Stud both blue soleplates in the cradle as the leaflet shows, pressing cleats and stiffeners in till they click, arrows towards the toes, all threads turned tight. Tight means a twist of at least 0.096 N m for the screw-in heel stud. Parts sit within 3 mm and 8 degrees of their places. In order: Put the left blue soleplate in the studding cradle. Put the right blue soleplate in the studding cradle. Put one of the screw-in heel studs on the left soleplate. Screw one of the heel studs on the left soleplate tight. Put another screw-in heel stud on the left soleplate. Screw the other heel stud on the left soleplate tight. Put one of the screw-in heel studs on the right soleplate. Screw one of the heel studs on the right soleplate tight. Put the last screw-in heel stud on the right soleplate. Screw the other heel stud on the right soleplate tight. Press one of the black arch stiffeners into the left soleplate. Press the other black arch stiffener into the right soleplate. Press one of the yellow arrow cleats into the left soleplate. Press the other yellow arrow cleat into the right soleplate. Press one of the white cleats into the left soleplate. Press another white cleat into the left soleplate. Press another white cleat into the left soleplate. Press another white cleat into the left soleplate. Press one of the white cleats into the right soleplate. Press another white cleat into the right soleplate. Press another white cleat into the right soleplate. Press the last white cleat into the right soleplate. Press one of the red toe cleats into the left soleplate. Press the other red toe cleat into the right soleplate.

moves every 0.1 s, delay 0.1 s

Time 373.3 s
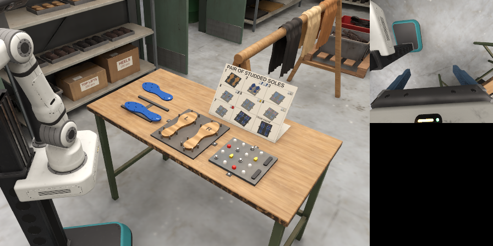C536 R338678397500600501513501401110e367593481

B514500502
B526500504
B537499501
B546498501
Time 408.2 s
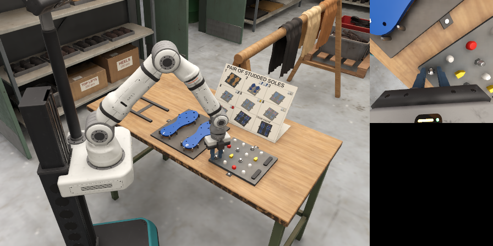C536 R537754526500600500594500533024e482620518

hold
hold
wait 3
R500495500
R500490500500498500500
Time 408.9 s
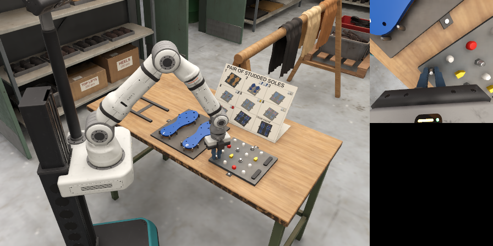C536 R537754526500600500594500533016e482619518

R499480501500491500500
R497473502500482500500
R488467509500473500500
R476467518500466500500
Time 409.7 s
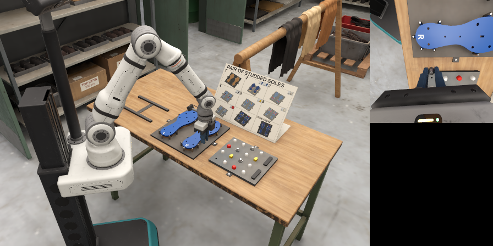C536 R518737542500600500547500588016e462605524

R444498543500463500500
R444498543500463500500
R444498543501463501500
R445498543501462501500
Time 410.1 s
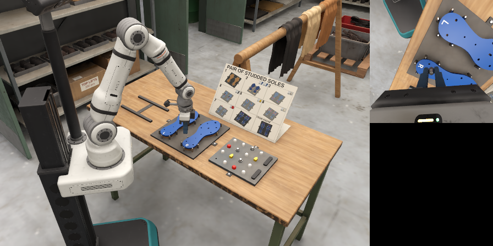C536 R498736557501600499503501600016e453602529

R449498540501462501500
R454499536500464501500
R463502528500471501500
R473506521500479501500
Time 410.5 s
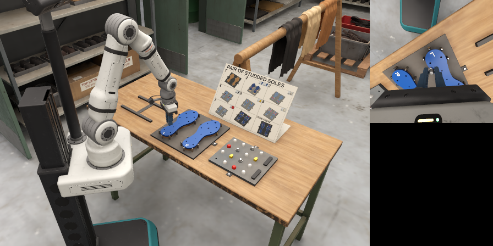C536 R477736574500600499450501587016e441600536

R485508512501489500500
R493508506501496500500
hold
hold
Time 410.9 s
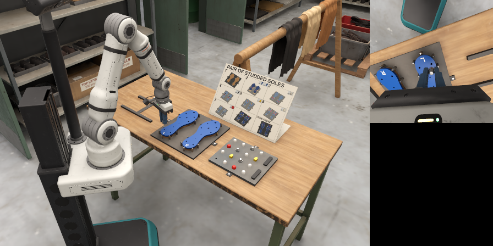C536 R473739577500600500441500581016e441601539

hold
hold
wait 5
R501506500
R501511500
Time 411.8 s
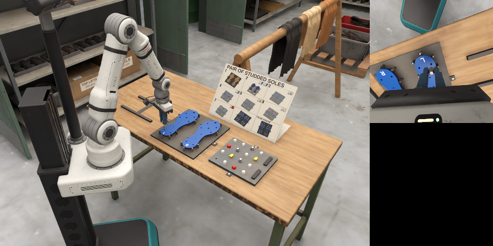C536 R473739577500600500442500581016e441601540

R501515500
R500515500
R500514500
R500511500
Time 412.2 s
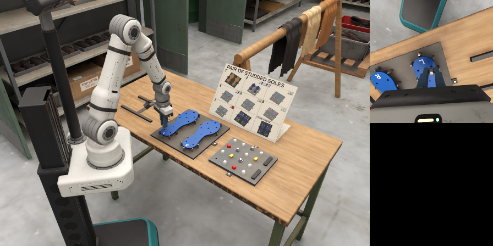C536 R474745577500600500442500581016e445604544

R501509500
R500507500500504500500
R500504500500523500500
R500501501500544500500
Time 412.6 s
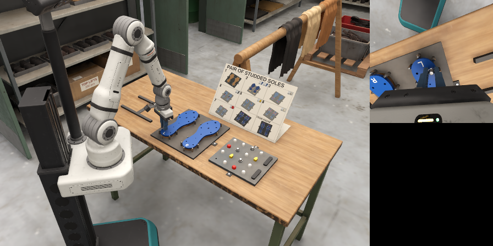C536 R474748577500600500451500587016e447605546

R500500500500557500500
R500500500500560500500
R500500500500560500500
R500500500500560500500
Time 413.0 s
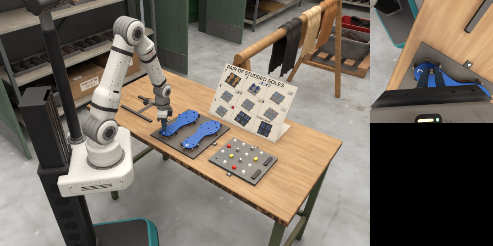C536 R474748577500600500529500596016e447605546

R500500500501560501500
R500500500501560501500
R500500500500560500500
R500500500500560500500
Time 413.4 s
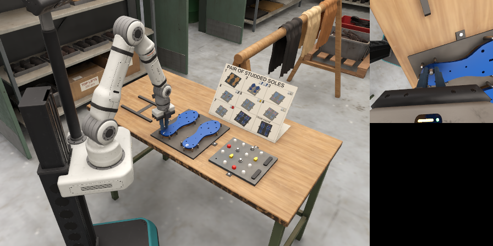C536 R474748577500600500590500543016e447605546

R500500500501560500500
R500500500501560501500
R500500500501560501500
R500500500501560500500
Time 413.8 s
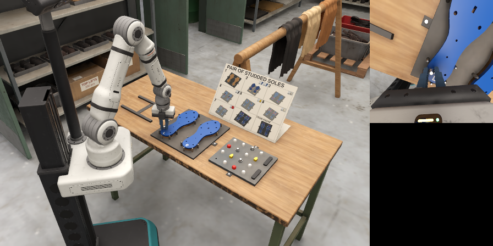C536 R474748577500600500592500462016e447606546

R500500500501560500500
R500500500501560501500
R500500500501560501500
R500500500501560500500
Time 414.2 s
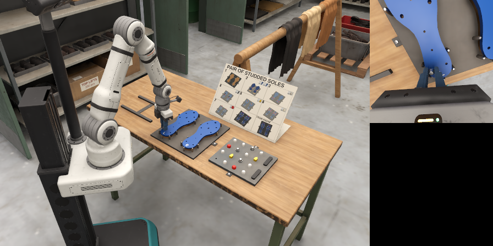C536 R474748577500600500544500410016e447605546

R500500500500560500500
R500500500501560501500
R500500500501560501500
R500500500501560500500
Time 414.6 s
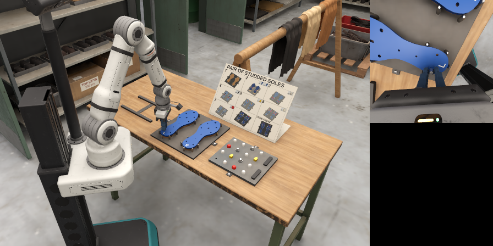C536 R474748577500600500453500411016e447605546

R500501500501560500500
R500501501501560500500
R500500500501561501500
R500500500501560501500
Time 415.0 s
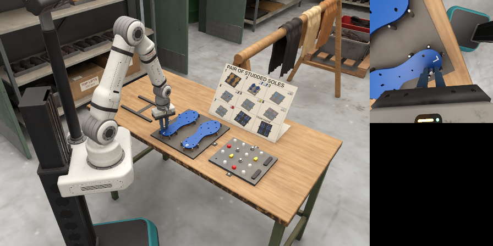C536 R474748577500600500403500475016e447606546

R500500500501560500500
R500500500500556500500
R500500500500537500500
R500500500501516500500
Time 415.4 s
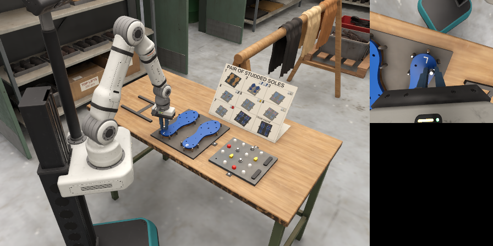C536 R474748577500600500411500545016e447606546

hold
hold
R500500500499500500510
hold
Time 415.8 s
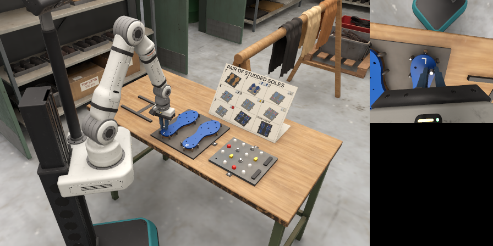C536 R474748577500600500412500548016e447606546

hold
hold
R500500500500496500500
R500500500500476500500
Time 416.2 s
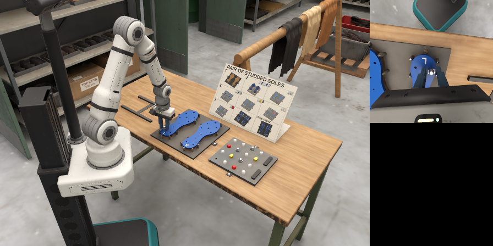C536 R474748577500600500411500547026e447606546

R500499501500453500500
R500499500500440500500
R500500500500437500500
R500500500500437500500
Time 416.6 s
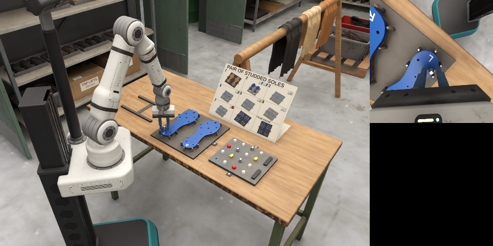C536 R474748577500600500403500475026e447606546

R500500500500437500500
R500500500500437499500
R500500500500437499500
R500500500499437500500
